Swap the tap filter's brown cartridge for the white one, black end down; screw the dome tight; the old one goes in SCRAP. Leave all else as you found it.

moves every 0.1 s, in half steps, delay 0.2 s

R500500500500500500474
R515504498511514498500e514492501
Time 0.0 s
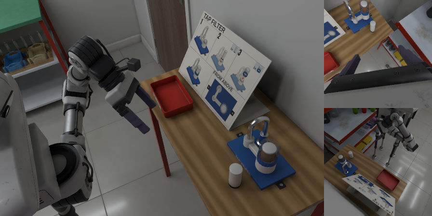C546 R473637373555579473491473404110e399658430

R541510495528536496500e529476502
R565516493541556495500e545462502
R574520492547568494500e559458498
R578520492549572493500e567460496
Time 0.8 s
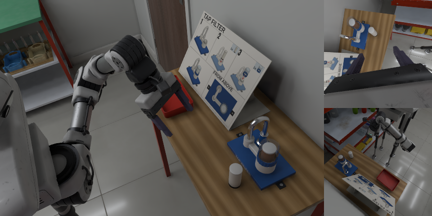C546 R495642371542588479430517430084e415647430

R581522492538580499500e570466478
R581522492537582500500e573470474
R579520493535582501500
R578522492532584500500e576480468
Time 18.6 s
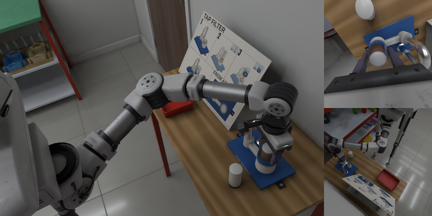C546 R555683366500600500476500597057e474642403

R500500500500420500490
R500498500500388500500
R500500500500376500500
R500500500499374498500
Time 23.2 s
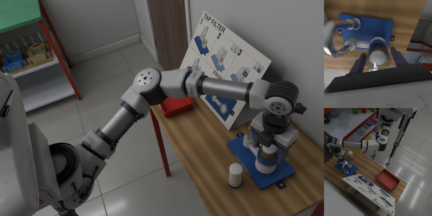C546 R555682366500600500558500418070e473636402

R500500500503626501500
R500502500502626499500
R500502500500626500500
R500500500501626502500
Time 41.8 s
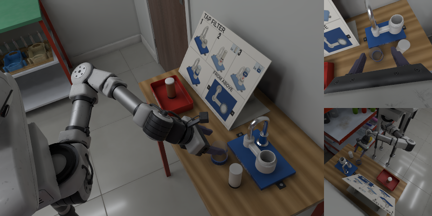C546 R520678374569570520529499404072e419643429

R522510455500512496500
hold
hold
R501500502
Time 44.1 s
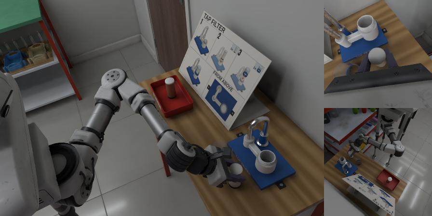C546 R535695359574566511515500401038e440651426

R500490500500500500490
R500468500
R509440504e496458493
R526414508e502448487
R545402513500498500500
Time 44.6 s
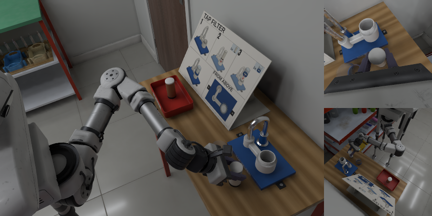C546 R535688359574566511515500401038e439647426

R558402517
R572408521502498499500
R583418524
R577450522501498497500
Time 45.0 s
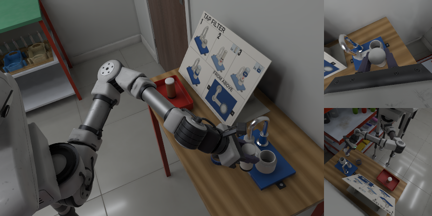C546 R544671362574567511516500401038e442640423

R561500518
R538528513
hold
R501506502
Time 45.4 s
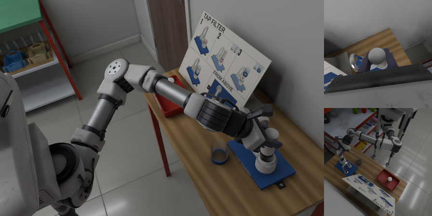C546 R559665367574566513517500401038e449637419

R497500499
hold
R500506500
R499516498
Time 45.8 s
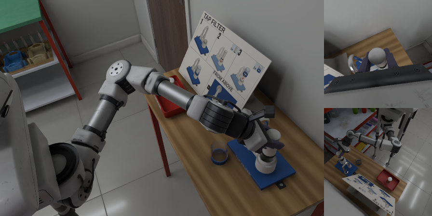C546 R560666367574566513517500401038e450638420

R499522498
R499524498
R498528501
R498534501
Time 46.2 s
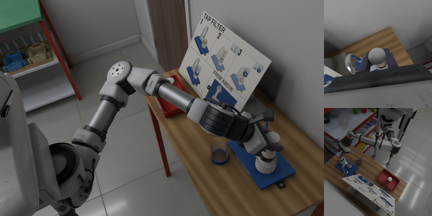C546 R560670367574566513517500401038e450640420

R500540500
R500544500
R500538500
R500528500
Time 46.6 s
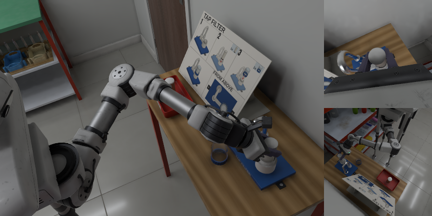C546 R559677367574566513517500401038e450643421

R500516500
R500510500
hold
hold
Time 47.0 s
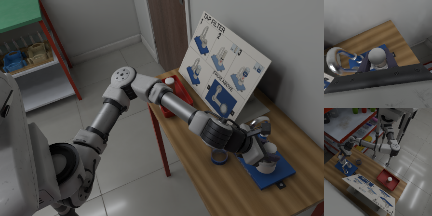C546 R559682367574566513517500401038e451647421

R500500500
hold
hold
hold
R500500500500500500540
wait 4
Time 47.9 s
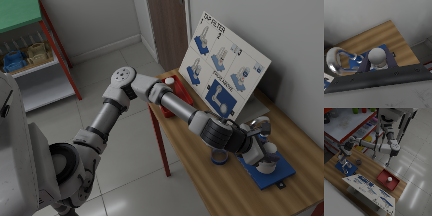C546 R559682367574566513517500401039e451647421

hold
hold
hold
R497494499
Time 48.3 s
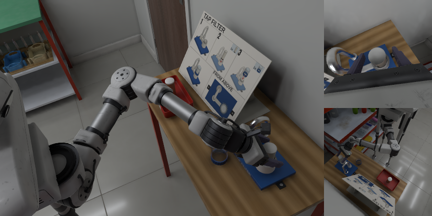C546 R559682367574566513517500401078e451647421

R488478500
R480458498
R472440495
R462442501493494508500
R446466515481482523500
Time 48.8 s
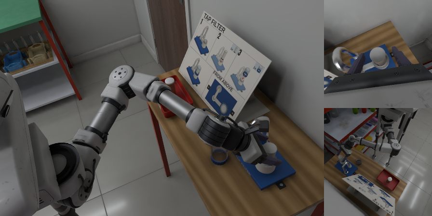C546 R557678367574566513517500401078e449644422

R434494529468470537500
R429516541466464545500
R427530545467460547500
R427538545470458548500
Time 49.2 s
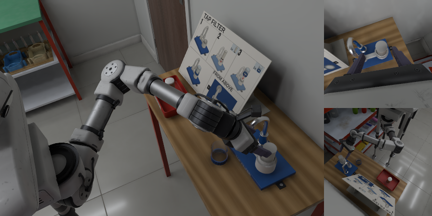C546 R547670369563577511528491404078e444640422

R430544543473456550500
R432550542478454550500
R440554537483456547500
R455554526487460542500
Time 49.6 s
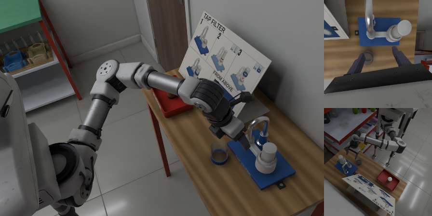C546 R532677377532595505558485420078e440640424

R472544516494470534500
R488524507497484518500
hold
hold
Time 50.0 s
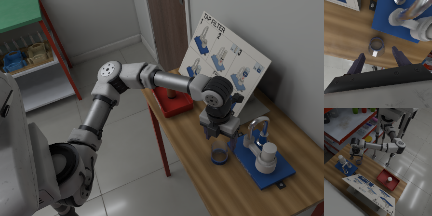C546 R522688383502600500580498440078e441642424

R500500500
R499512498500500500494
R498536497
R498556497
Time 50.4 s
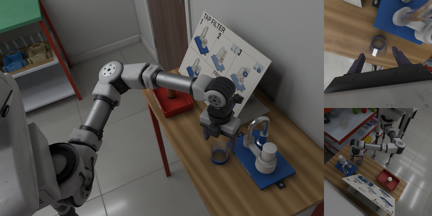C546 R521689383500600499581500442078e442642424

R500566500
R500560500
R500546500
R500528500
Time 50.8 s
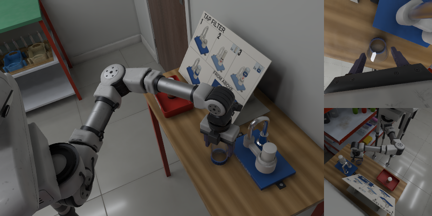C546 R521699382500600499581500442072e442646425

hold
hold
R500500500
hold
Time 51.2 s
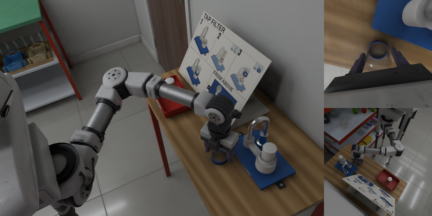C546 R521705382500600499581500442072e442649425

R500500500500500500460
R500500500500500500460
R500500500500500500460
hold
R500500500500500500460
R500500500500500500490
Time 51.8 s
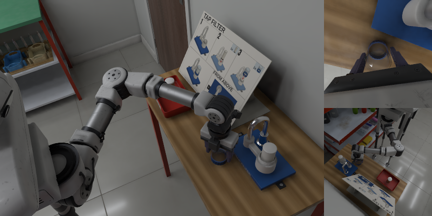C546 R521705382500600500581500442061e442649425

R500490500500500500490
R500470500500500500490
R505442497502492499500
R519416489500474500500
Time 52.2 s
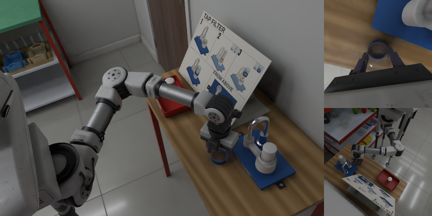C546 R521704382500600500581500442057e442649425

R536398482500456500500e539446471
R551396473500448500500
R563400466500446500500
R573406462500446500500
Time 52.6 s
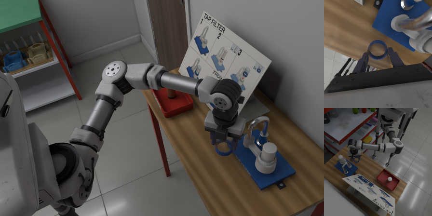C546 R526686380500600500592500461057e445641422

R580414458502446499500
R585424455502446499500
R583444456501448497500
R570484464499454498500
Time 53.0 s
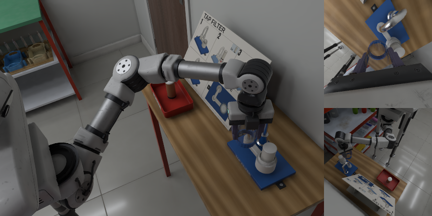C546 R542668372499600500600501499057e459628410

R550516475499466498500
R526520489501482497500
hold
R498498501500500500500
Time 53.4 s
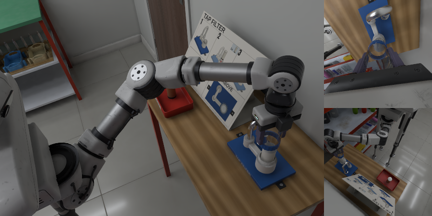C546 R555665366499600500596501528057e472625398

hold
hold
R499514498
R497528499
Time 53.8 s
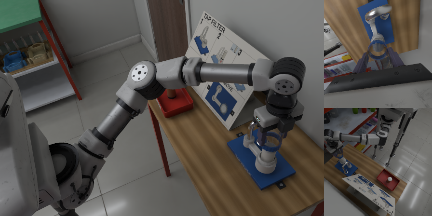C546 R555665366500600500596500529057e472625397

R497544499
R500552500
R500552500
R500544500
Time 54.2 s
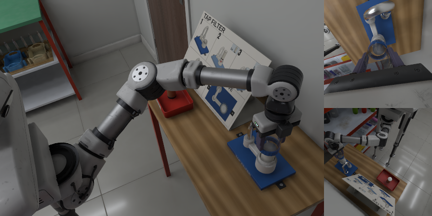C546 R554672366500600500596500529057e472627399

R500534500
R500524500
R500516500
R500510500
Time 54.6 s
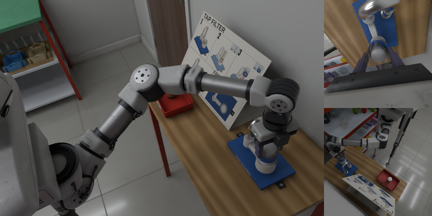C546 R555680366500600500596500529057e472631401

R500508500
R500506500
hold
hold
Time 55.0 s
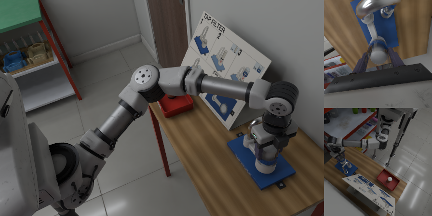C546 R555683365500600500596500529058e472632401

R498502501502546499500
R499502503502592499500e502524508
R499504503502616499500
R502504503502618499500
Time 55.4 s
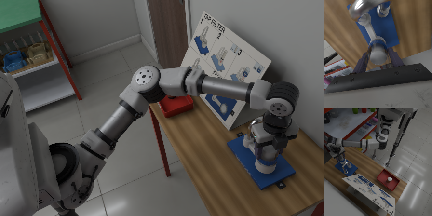C546 R555683365499600500600501508057e473633401

R502504503502618499500
R504504502502618499500
R504504502502618499500
R504504502502618499500
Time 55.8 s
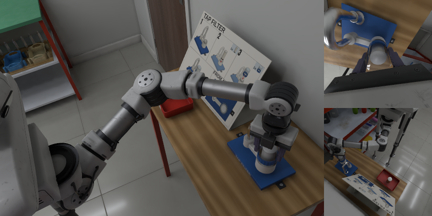C546 R554683366500600500573500432057e474638402

R505504501502618499500
R505504501502618499500
R504504500502618499500
R506504499502620499500
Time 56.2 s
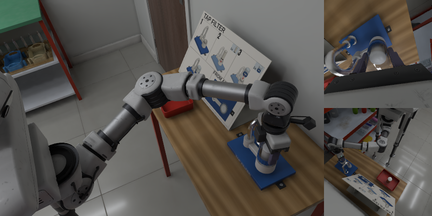C546 R554683366499600499499499400057e474641403

R505504497502620499500
R505504497502618499500
R505504497502618499500e497490499
R504504495502618499500
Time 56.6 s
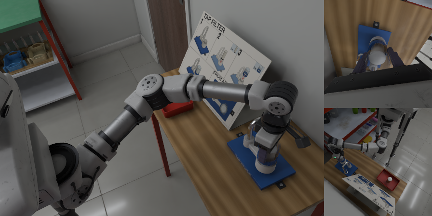C546 R554683366499600499425499434057e475643403

R502504496502620499500
R502504496502620499500
R501504495501620497500
R501504495501618497500
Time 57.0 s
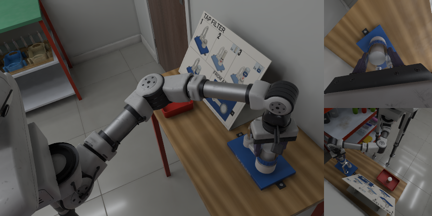C546 R555683366499600499401499511057e475643403

R500504496501618497500e496486500
R500504496501618497500
R500504496501620497500
R498504497501612497500
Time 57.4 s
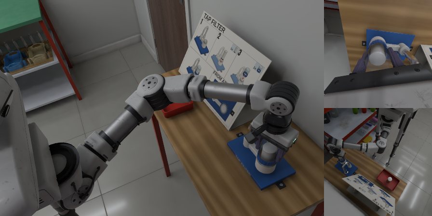C546 R555683366499600499441500581057e475643403

R498504497501572497500
R498504497501530497500
hold
hold
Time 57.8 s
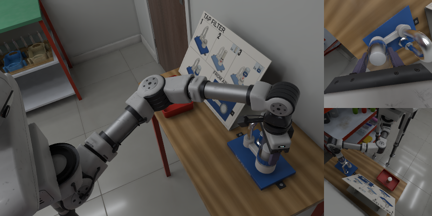C546 R555683366499600500500500600057e475644403

R500500500500500500500
hold
hold
hold
R500500500500500500513
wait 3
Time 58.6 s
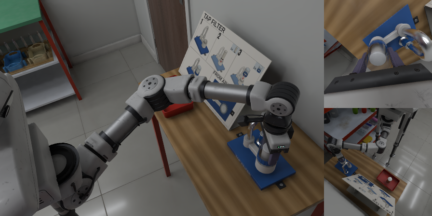C546 R555683366499600500501500600057e476644403

R500500500500498500500
R499502498501464497500
R497502499501418497500
R497502499499390498500
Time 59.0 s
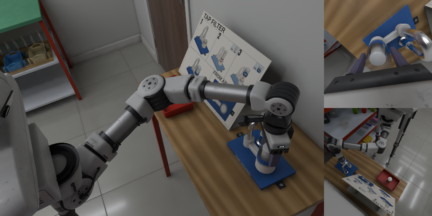C546 R555684366499600500501500600070e476644403

R500500500498384501500
R500500500498384501500
R500500500499384498500
R498500501499384498500
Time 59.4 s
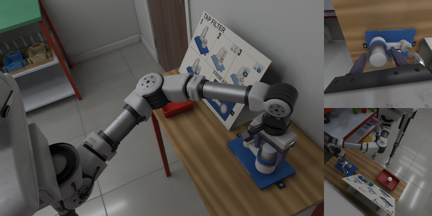C546 R555684366500600500437500578070e475642403

R499500503499382498500
R501500502497382499500
R500500500497384499500
R500500500500384500500
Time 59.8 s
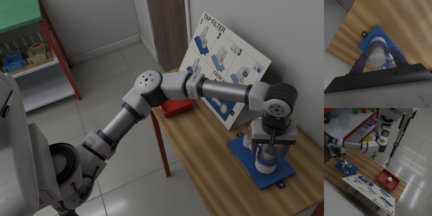C546 R555684366500600500400500506070e474639403

R500500500500384500500
R500500500499382498500
R498500501497382499500
R500500500497384499500
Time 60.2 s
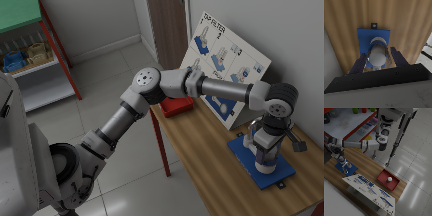C546 R555684366500600500428500430070e473635402

R500500500500384500500
R500500500500384500500
R500498500500384500500e500502500
R501500502499382498500
